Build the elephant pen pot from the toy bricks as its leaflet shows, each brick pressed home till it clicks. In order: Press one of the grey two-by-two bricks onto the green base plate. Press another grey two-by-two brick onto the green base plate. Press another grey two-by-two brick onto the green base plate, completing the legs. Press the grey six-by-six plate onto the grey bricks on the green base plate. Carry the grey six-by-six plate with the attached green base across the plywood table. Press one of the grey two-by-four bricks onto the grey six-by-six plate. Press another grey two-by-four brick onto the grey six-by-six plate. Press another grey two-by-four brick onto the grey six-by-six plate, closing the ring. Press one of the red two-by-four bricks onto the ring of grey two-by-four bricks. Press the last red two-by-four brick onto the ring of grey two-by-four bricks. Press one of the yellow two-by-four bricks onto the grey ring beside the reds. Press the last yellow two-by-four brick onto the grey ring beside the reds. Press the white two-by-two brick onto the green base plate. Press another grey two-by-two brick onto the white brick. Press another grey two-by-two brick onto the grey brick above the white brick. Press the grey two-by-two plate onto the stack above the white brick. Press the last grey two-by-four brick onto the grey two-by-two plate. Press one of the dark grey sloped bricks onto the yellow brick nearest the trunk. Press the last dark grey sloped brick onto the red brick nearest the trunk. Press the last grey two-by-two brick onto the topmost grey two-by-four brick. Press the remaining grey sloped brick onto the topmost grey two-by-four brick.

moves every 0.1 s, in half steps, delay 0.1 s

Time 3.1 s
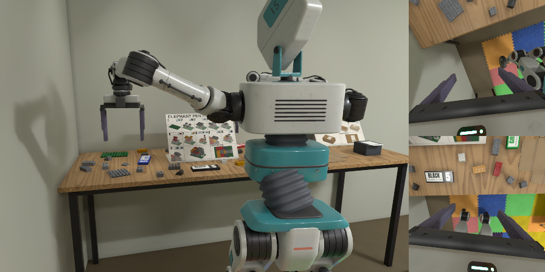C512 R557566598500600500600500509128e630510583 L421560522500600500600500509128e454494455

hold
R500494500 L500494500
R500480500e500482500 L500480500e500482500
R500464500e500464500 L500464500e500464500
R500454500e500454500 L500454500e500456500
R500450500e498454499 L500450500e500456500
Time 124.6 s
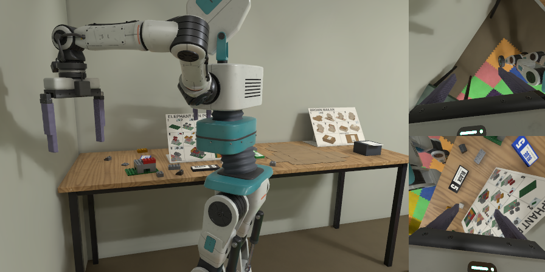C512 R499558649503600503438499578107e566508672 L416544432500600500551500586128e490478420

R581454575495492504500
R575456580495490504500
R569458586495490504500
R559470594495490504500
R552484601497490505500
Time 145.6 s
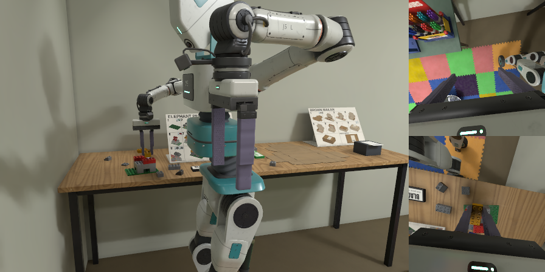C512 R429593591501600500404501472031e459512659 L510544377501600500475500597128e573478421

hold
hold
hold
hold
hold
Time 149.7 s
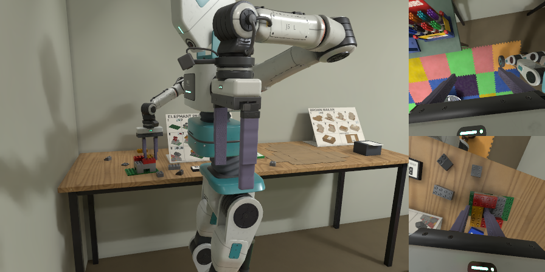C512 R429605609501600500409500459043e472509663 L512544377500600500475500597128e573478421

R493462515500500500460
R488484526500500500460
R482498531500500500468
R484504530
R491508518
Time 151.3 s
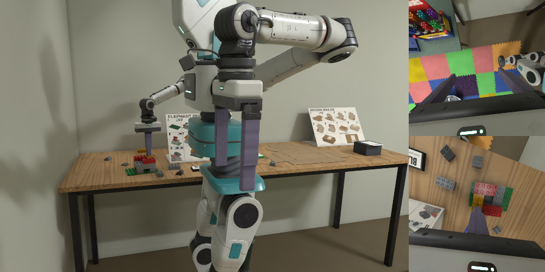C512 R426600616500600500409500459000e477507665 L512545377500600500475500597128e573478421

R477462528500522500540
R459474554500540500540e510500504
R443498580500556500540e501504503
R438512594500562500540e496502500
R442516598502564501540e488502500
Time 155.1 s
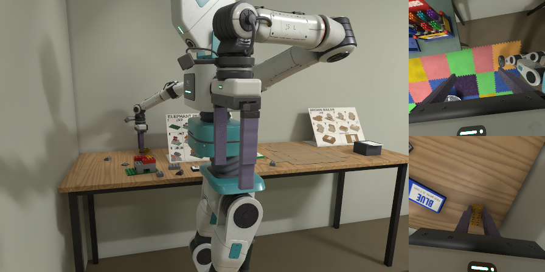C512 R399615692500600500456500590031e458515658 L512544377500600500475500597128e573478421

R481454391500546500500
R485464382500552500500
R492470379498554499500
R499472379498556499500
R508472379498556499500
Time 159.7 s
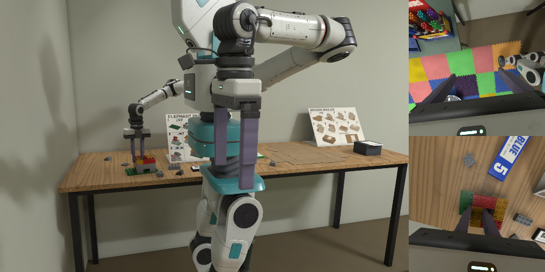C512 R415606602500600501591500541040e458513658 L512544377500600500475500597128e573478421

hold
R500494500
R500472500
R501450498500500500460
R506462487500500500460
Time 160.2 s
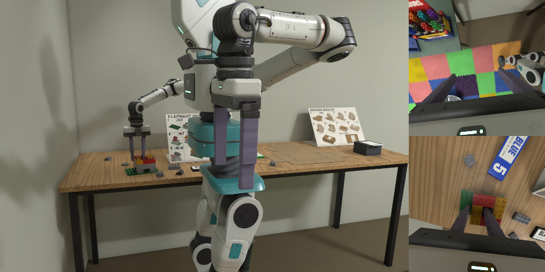C512 R415603602500600500591500541044e458512658 L512544377500600500475500597128e573478421

R510484473500500500460
R512498465
R513504468500500500474
R510508480
R503512495
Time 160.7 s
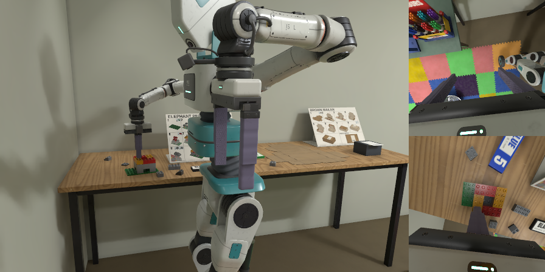C512 R418599595500600500591500541000e456513657 L512544377500600500475500597128e573478421

R500516500
R500520500
R500522500
R500530500
hold
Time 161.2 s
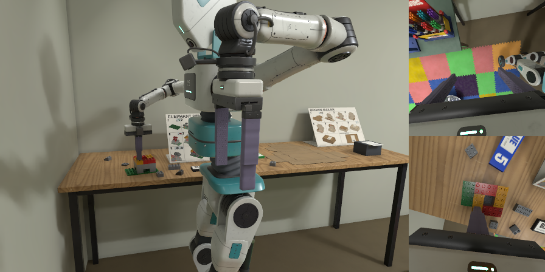C512 R418601594499600501591501541000e455513656 L512544377500600500475500597128e573478421

hold
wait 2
R500516500
R502500501
R500492500
R499486502
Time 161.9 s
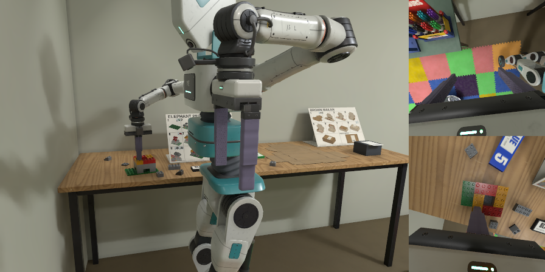C512 R418600595500600501591500541000e455513656 L512545377500600500475500597128e573478421

R494486513
R489492524
R486500529
R486504529
R493508519
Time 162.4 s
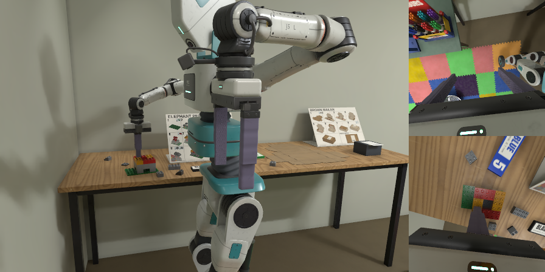C512 R416598599500600500591500541000e458512658 L512544377500600500475500597128e573478421

R497512505
R500516500
R500520500
R500522500
R500530500
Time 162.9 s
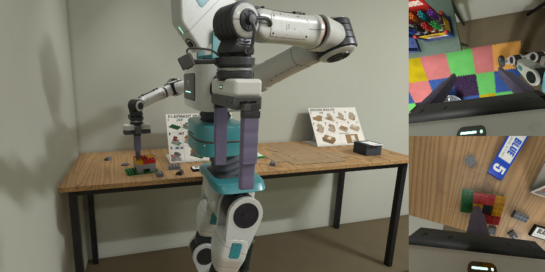C512 R415601601500600500591500541000e459512658 L512544377500600500475500597128e573478421

R500532500
hold
hold
R502516501
R503498502498498499540
R516480508498496499540
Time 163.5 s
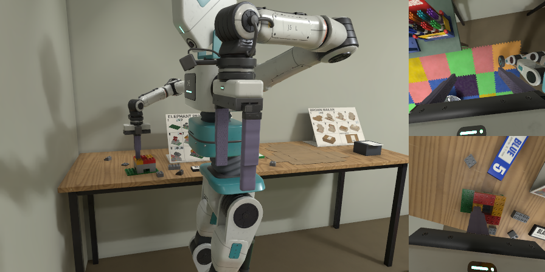C512 R415601601500600500591500541000e459513658 L512545377500600500475500597128e573478421

R534464517498494499540
R554468527497488498540
R567484536495484497540
R573494542495484497540e591484524
R574498540495484497500e594486517
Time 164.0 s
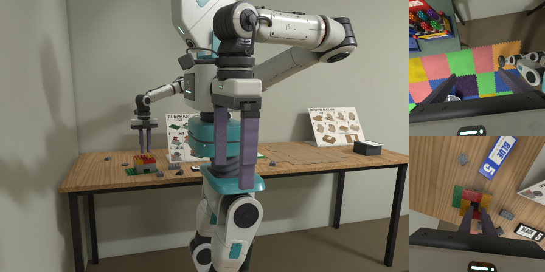C512 R426595607501600498587500549033e472509664 L512544377500600500475500597128e573478421

R574506537496484495500e591486513
R567514536498486496500
R540512523499492497500
R514506509
R500502500
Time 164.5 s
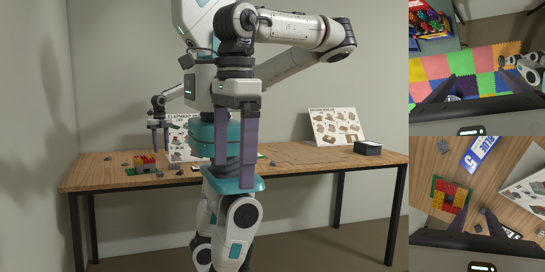C512 R443596616504600495580500560052e494505666 L512544377500600500475500597128e573478421

hold
R500500500500500500500 B500500499
B500500492
B500500480
B500500466
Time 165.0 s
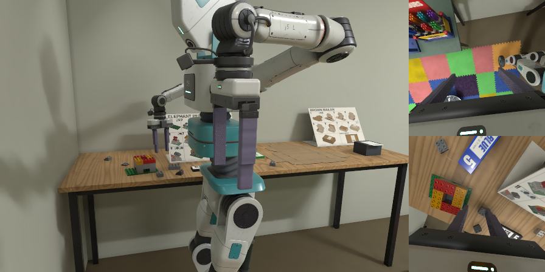C512 R444596617505600495581499559052e495505666 L510544377500600500476500597128e572478421

L497500501 B500500453
R501500503 B500500442
L497500501 B500500434
B500500430
B500500428
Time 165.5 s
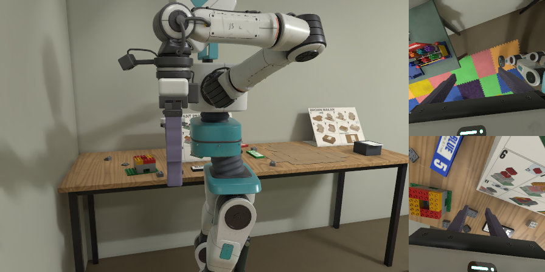C512 R459596628504600494589499545052e521505668 L485544381500600500492500600128e549478413

B500500430
B500500435
B500500443
B500500453
B500500466
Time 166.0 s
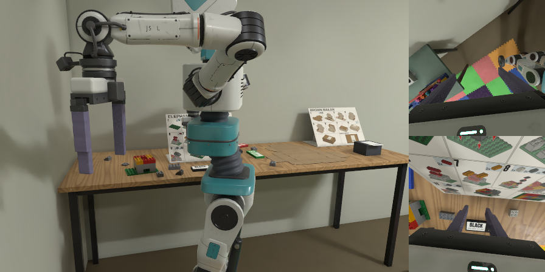C512 R488596642502600493598499518052e555505664 L444544397500600500520500598128e518478409

L501500498 B500500480
R498500499
L504500498
hold
hold
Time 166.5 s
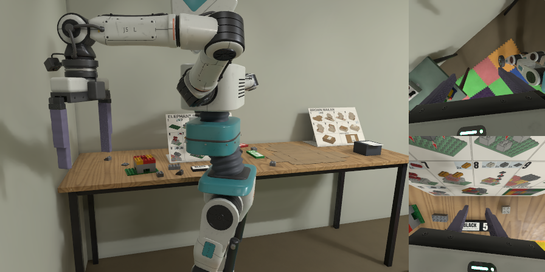C512 R495596644501600493599499511052e564505661 L434544402500600500527500596128e509478409

hold
R529502499498494499500
R560506498496488500500
R588518496494484501500
R604534497493482500500e567468436
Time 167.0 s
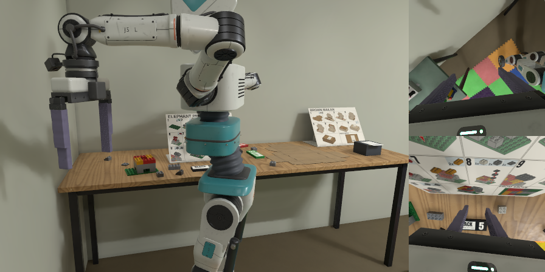C512 R501597644502600492599499516052e569502657 L435544402500600500527500596128e510478409

R607546499494480498500e557470439
R598550498494482498500e540476452
R568540498497488498500e518486476
R532528499498494499500
R510514499
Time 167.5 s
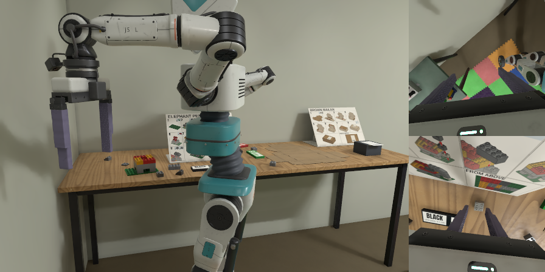C512 R526607643504599487595500530052e583495643 L435544402500600500527500596128e510478409

R502504501
hold
R500500500
R500504500
R498518499
R498530499
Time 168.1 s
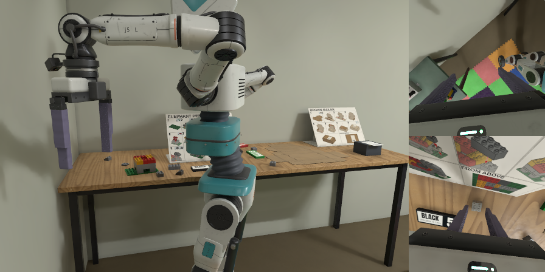C512 R528610643504599487595500532052e582495644 L435544402500600500527500596128e510478409

R498530499500498500500
R500520500500500500460
R500510500500500500460
R500502500500500500460
hold
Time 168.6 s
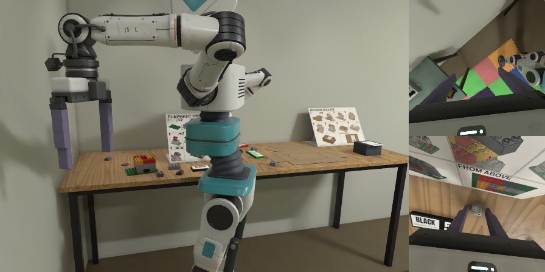C512 R528616643505599487595500532052e579498648 L435544402500600500527500596128e510478409

R500500500500500500462
hold
R500496500
R500478500
R493460500500498500500
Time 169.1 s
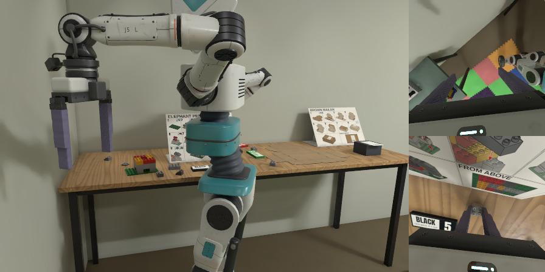C512 R528616643504599487595500532031e579498648 L435544402500600500527500596128e510478409

R454452497500484500500e492504509
R413452495500470500500e459526545
R389464492500462500500e425536573
R383476487500458500500e401544582
R380480483500458500500e385546577
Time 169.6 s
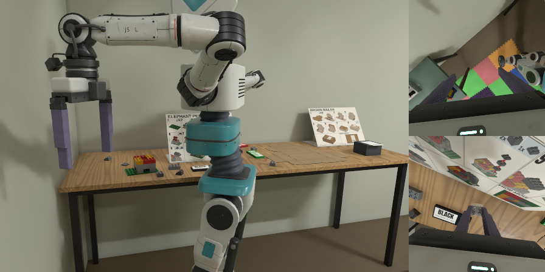C512 R508604641508599488584500554031e572500655 L435544402500600500527500596128e510478409

R380478481500458500500e377540564
R382480477499458502500
R382480473499458502500
R384480467499458502500
R385480465502456501500
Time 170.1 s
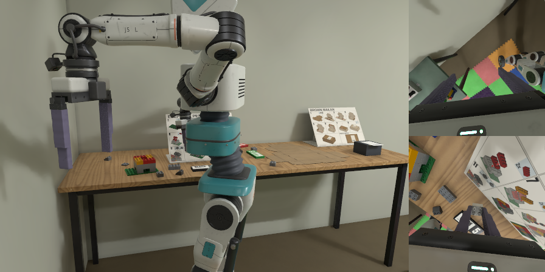C512 R476598635512599492556500583031e537511671 L435544402500600500527500596128e510478409

R387480462502456501500
R387478457499456502500
R391478452499458502500e374498470
R390480449499458502500
R392482446501456503500
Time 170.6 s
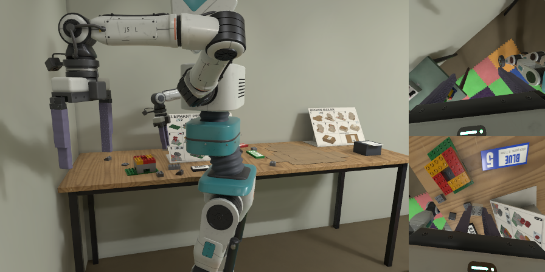C512 R445592623514599497518500598031e500514668 L435544402500600500527500596128e510478409

R394486443501458503500
R395492438501458503500
R397500435500458500500
R401508432499458502500e412502414
R409520435501460503500e423506409
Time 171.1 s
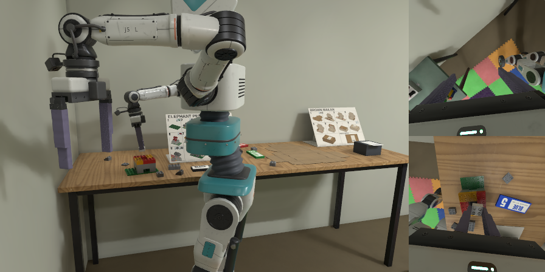C512 R416590606515599503478501597031e470515650 L435544402500600500527500596128e510478409

R435558454501472503500e451524428
R464596475501486503500
R484592492501494503500
R494566498
R500540500499500502500
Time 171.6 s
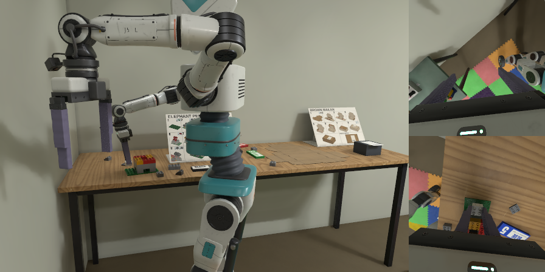C512 R403607597513599506460500592031e457522632 L435544402500600500527500596128e510478410

R502524501
hold
hold
hold
R500506500
R502510501
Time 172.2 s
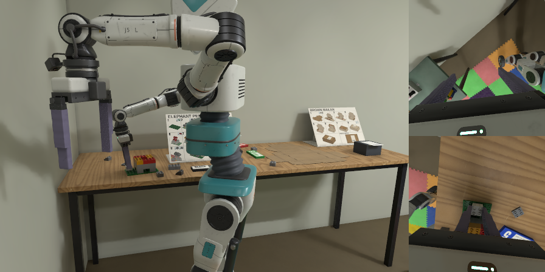C512 R404612597513599505460500592031e457525631 L435544402500600500527500596128e510478410

R503512499
R500510500
R500506500
R500506500
R500514500
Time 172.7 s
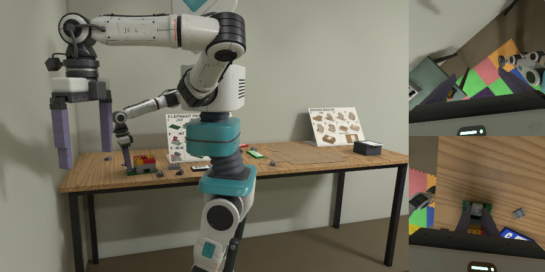C512 R404614597513599505460500592031e457527630 L435544402500600500527500596128e510478410

R500524500
R502522501
hold
hold
R500510500
R500504500500500500513
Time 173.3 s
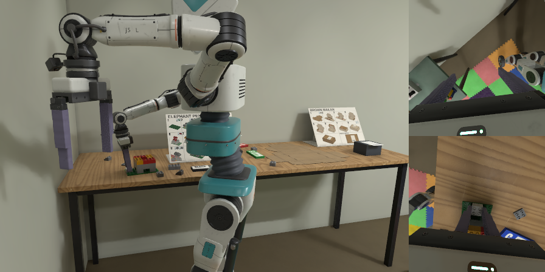C512 R404615597513599506460500592031e457527630 L435544402500600500527500596128e510478409

R500502500
hold
hold
R500496500
R500472500
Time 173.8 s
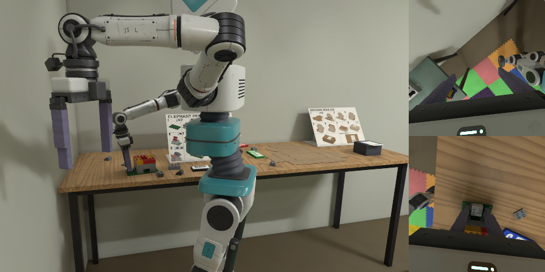C512 R404615597513599506460500592044e457527630 L435544402500600500527500596128e510478409

R501444503e502466515
R508416521499508502500e511450538
R516400546499516502508
R525404565499524502500
R531416581500530500500
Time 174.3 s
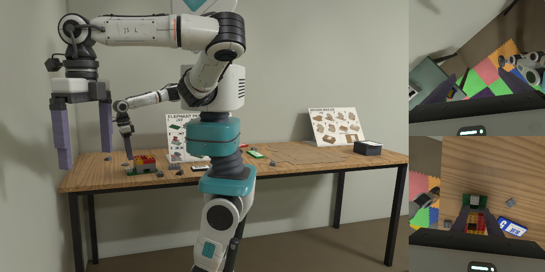C512 R405598602512599505465500594044e460518638 L435544402500600500527500596128e510478409

R536424589500534500500
R537426587499534502500e562462563
R540426587499534502500e568460557
R543426586499534502500
R545426585501536503500
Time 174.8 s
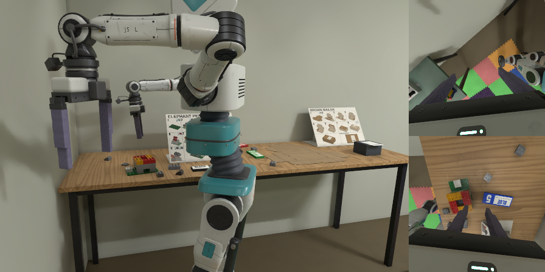C512 R415576625510600500496500600052e477507656 L435544402500600500527500596128e510478409

R546424584502536501500
R549424583500536500500
R550426581502536501500
R553428581502538501500
R557430579502540501500
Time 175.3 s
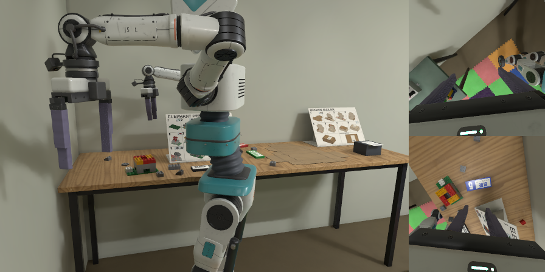C512 R427557646507600498527500596052e496501667 L435544402500600500527500596128e510478409

R564448583503542502500
R572470588503544502500e578496516
R581488589503548502500
R585498587503550502500
R587502583503550502500
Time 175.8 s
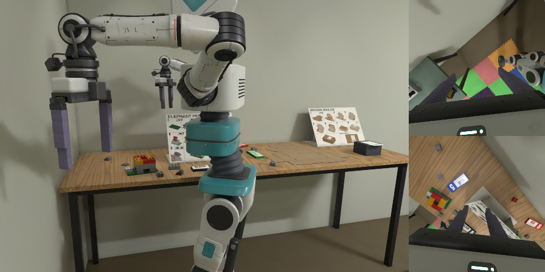C512 R444543670503600497563500578052e516500671 L435544402500600500527500596128e510478409

R585504575503548502500
R554504546504530500500
R518502513
R498500499501500498500
hold
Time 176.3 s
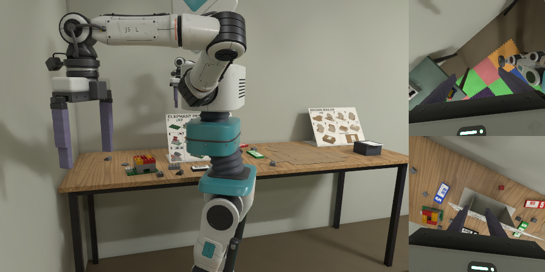C512 R464544687500600499587500549052e531504672 L435544402500600500527500596128e510478409

R507502504500502500500
R543510529502520501500
R581518556503542502500
R601520564503550502500
R608522561504550500500
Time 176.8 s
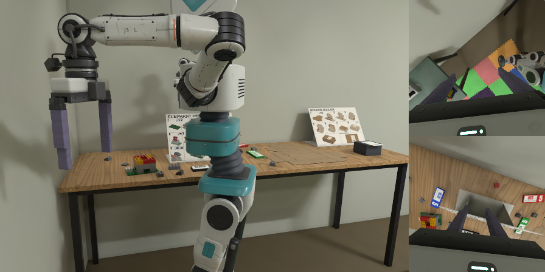C512 R470545691500600500592500540052e539506671 L435544402500600500527500596128e510478409

R610522555506550499500
R611520549506550499500
R613522543506550499500
R616524538506548499500e570496464
R618522534504548498500e573472459
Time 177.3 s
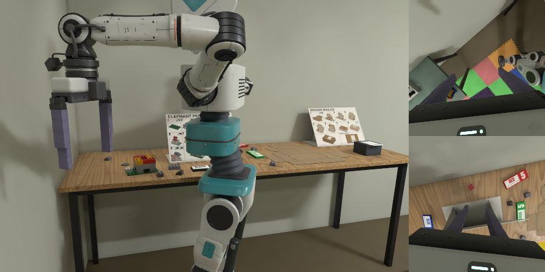C512 R503552708500600504599500487052e559512664 L435544402500600500527500596128e510478409

R619520528504548498500e568456453 Le499498502
R619520525504546498500e557468455
R618524520504546498500e547486459
R609546515504542498500e545506460
R601568509504536498500 Le499500497
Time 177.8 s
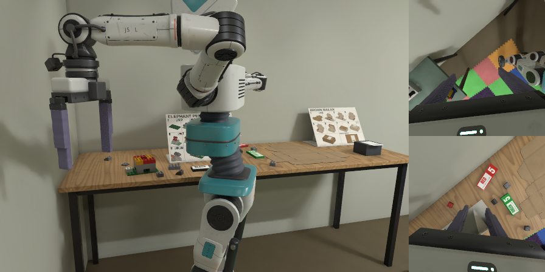C512 R532557715504600507586500449052e576505652 L435544402500600500527500596128e510478410

R596578506504534498500
R597576504502534497500
R596574502502534497500
R594578501502534497500
R591582498502530497500
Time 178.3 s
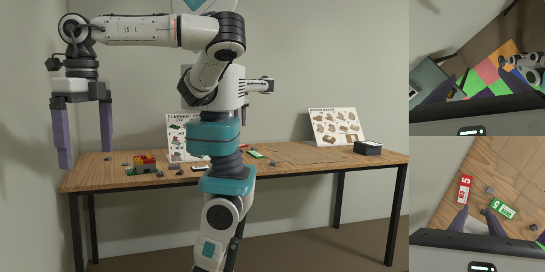C512 R560576717509599507563500422052e584509643 L435544402500600500527500596128e510478409

R583588496502526497500
R566598497501522498500
R547602497501516498500
R527578498503510499500
R513542499
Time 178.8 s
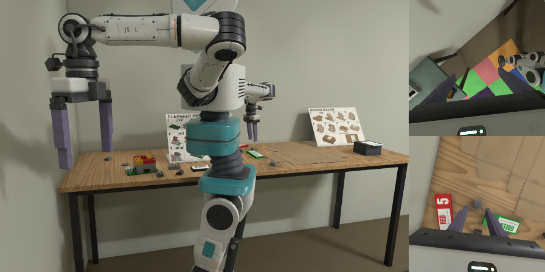C512 R583604717512599505540499408052e585518641 L435544402500600500527500596128e510478409

R506516499
hold
hold
hold
hold
R497516501
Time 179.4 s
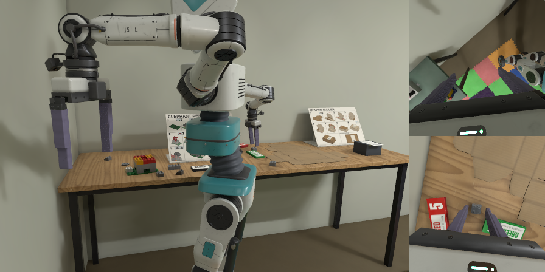C512 R585610716513599506538500408052e584521641 L435544402500600500527500596128e510478409

R494532501
R494532501
R498520499500500500460
R500508500500500500460
R500502500500500500460
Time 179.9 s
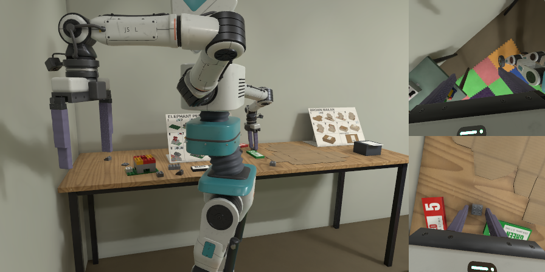C512 R584616716512599505538500408052e583524642 L435544402500600500527500596128e510478409

hold
R500500500500500500460
R502500501500500500490
R500498500500500500490
R500486500500500500490
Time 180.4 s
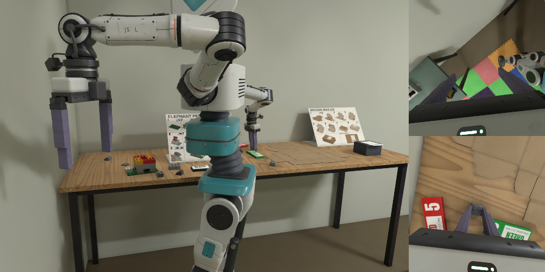C512 R584616717512599505538500408031e583524643 L435544402500600500527500596128e510478409

R498468499
R489432495500496500500
R478398491498490499500
R466384486498486499500
R459384483500482500500e519456477
